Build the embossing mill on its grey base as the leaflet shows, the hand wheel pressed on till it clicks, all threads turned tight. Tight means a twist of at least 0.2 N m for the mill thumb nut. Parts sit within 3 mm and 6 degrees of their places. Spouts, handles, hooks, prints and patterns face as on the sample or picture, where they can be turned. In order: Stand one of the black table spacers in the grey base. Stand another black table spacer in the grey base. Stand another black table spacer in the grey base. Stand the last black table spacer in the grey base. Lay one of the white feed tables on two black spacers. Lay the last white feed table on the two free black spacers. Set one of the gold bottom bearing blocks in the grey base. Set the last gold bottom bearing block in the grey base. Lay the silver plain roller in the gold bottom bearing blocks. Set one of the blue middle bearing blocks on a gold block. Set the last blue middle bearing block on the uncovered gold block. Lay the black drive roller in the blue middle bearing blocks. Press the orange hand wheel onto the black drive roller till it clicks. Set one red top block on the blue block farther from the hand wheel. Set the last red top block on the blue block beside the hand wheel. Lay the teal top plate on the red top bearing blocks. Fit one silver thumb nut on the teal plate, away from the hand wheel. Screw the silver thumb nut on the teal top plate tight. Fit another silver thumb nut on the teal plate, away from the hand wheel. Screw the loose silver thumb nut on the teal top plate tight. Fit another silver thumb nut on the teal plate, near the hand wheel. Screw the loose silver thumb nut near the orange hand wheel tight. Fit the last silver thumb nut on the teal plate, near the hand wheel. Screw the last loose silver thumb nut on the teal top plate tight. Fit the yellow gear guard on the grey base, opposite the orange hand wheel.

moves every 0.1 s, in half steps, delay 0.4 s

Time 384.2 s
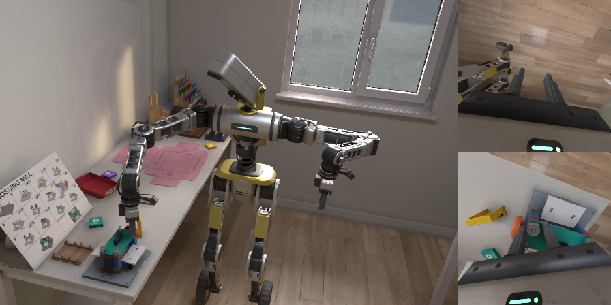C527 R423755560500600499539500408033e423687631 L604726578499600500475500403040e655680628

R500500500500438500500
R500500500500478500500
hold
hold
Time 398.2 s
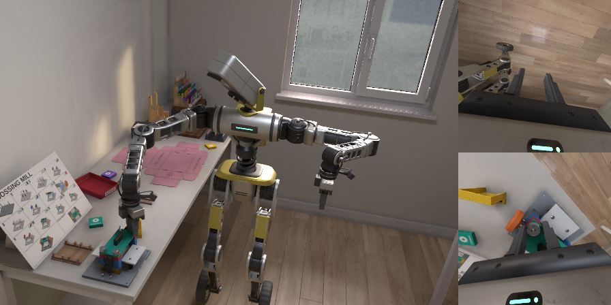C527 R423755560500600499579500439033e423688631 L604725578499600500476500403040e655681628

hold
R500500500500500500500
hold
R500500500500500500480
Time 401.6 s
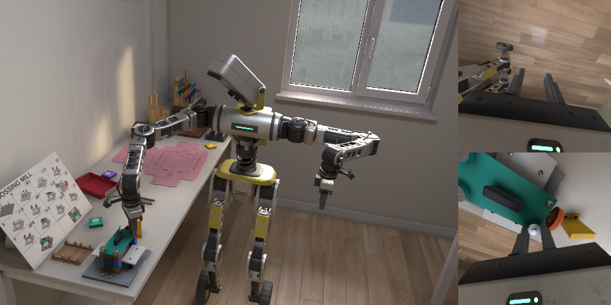C527 R424756561501600501470500595023e423688631 L604726578499600500475500403040e655680628

R495500496499566502500
R495500496499566502500
R495500496499566502500e500494500
R497500498499566502500
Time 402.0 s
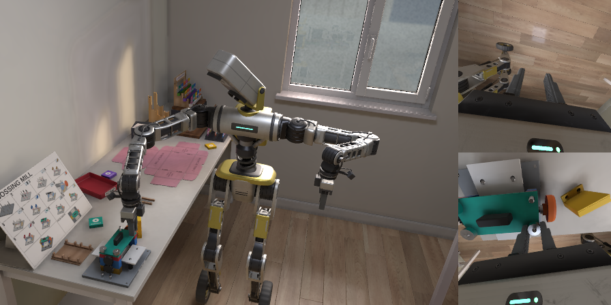C527 R424756560501600500516500599023e423687631 L604726578499600500476500403040e655680628

R497500498499566502500
R496500499499564502500
R500500500500500500500
hold
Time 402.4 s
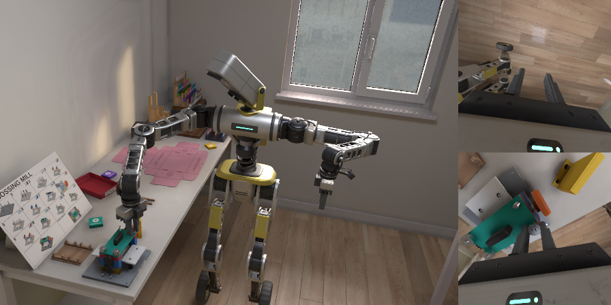C527 R424756560501600500561500579023e423687631 L604725578499600500476500403040e655680628

hold
hold
hold
R500500500500496500511
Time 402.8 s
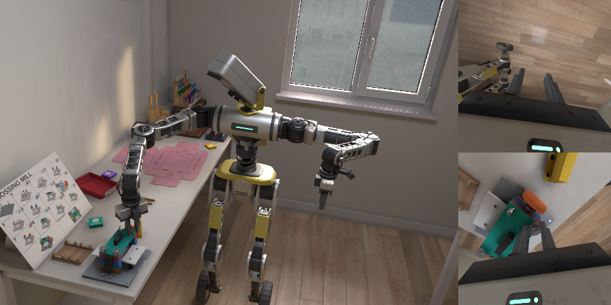C527 R423756560501600499575500566023e423687631 L604726578499600500475500403040e655680628

hold
hold
hold
R500492500
R499480502
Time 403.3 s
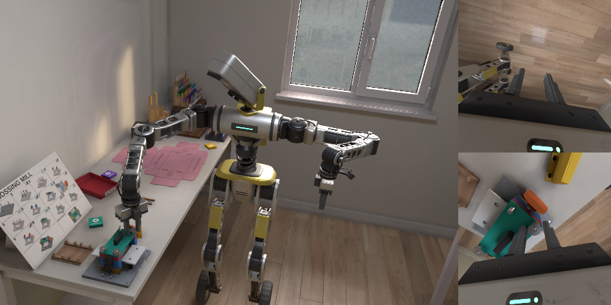C527 R423756560501600499574500567034e423687631 L604726578499600500475500403040e655680628

R497466508
R494458515500498500500
R485460531502494501500
R474464550502490501510
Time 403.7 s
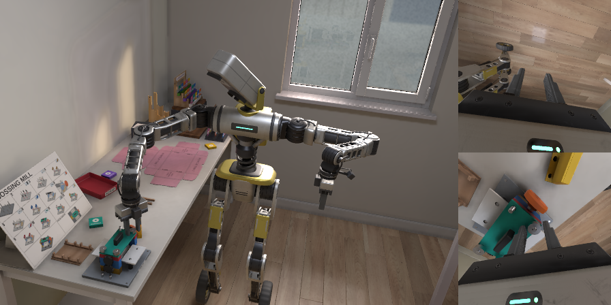C527 R423754560501600499574500568034e422686632 L604726578499600500475500403040e655680628

R464476570502486501500e453478565
R458484583503484502500
R456492589503484502500
R455494591503484502500
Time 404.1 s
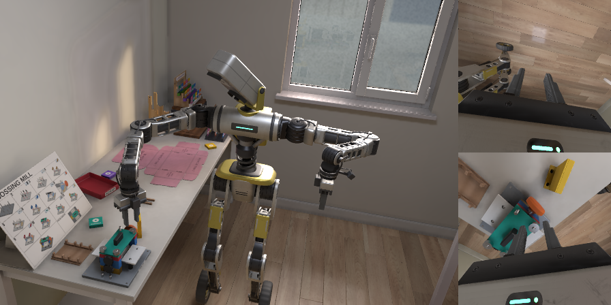C527 R420745567500600500571500571044e416682639 L604726578499600500475500403040e655680628

R453494592503482502500
R453492592503482502500
R453492589503484502500
R454492588503484502500
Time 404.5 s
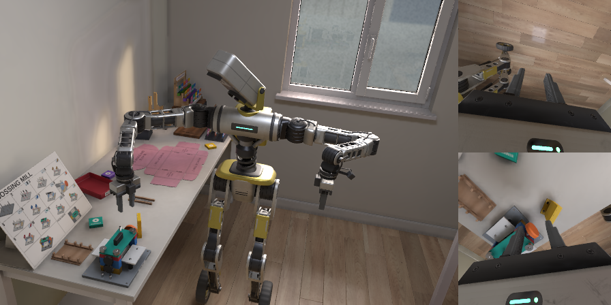C527 R410742586498600501561501579044e407680657 L604726578499600500476500403040e655680628

R461494578503486502500
R468496565502488504500
R477498545502492501500
R486498527502494501500
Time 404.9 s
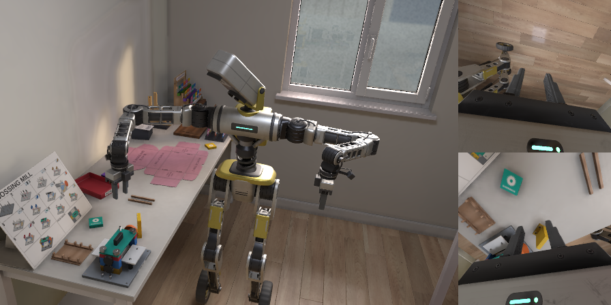C527 R400741607495600502550500586044e403680677 L604726578499600500476500403040e655680628

R493498513
hold
R500500500
hold
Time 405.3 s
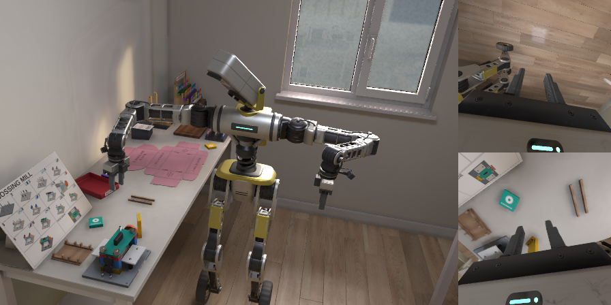C527 R395740617494600503544500590044e403680687 L604726578499600500476500403040e655680628

hold
B496500500
B489500500
B480500500
B472500500
B465500500
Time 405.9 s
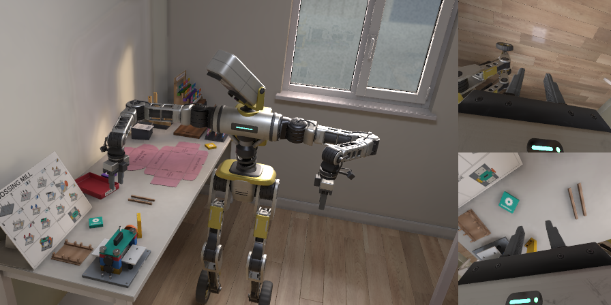C527 R394740618493600503544500590044e403680688 L604726578499600500475500403040e655680629

B459500500
B453500500
B447500500
B442500500
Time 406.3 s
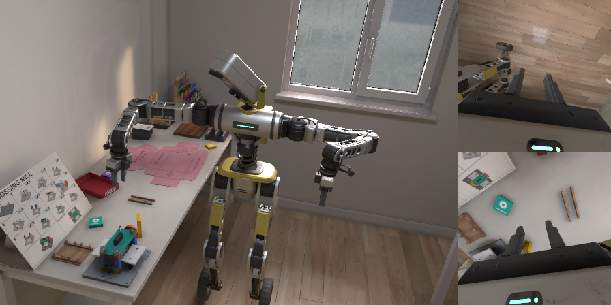C527 R397740627493600503544500590044e406680700 L606726587499600501475500403040e658680640

B438500500
B435500500
B433500500
B431500500
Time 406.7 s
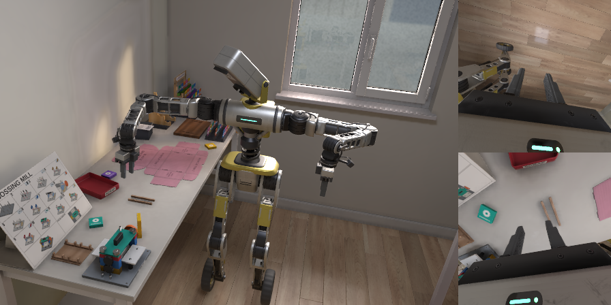C527 R402740649493600503544500590044e412680722 L611726609499600501475500403040e663680662

B430500500
B431500500
B433500500
B435500500
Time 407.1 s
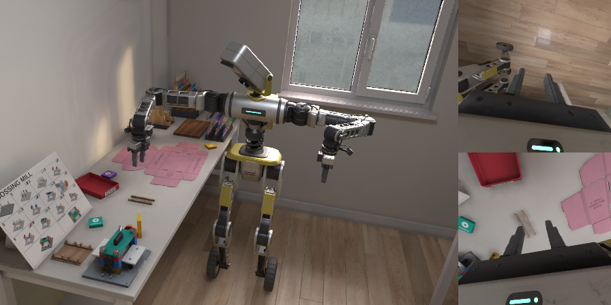C527 R409740677493600503544500590044e419680751 L619726637499600500475500403040e671680691

B438500500
B442500500
B446500500
B452500500
